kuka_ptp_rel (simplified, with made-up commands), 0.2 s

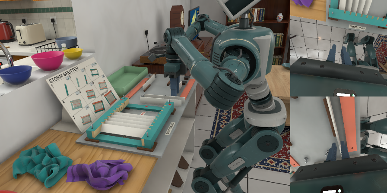R joints 111 46 -126 121 -88 65 -20, 378 -190 79, 0 1 -100, -100 -1 0, 15. L joints 105 90 -75 138 -67 110 -132, 255 330 253, 0 0 -100, -8 -100 0, 18. Torso joints 308. Base. Camera 38 1203 616, 33 -86 -39, -94 -34 -5

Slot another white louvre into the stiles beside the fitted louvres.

R: PTP_REL {A1 -2.46, A2 -0.23, A3 -0.11, A4 -0.37, A5 -2.89, A6 -0.81, A7 1.61}
L: PTP_REL {A1 -0.09, A2 0.06, A3 -0.08, A4 0.07, A5 -0.13, A6 -0.12, A7 -0.04}
SET_torso({t1 0.8})
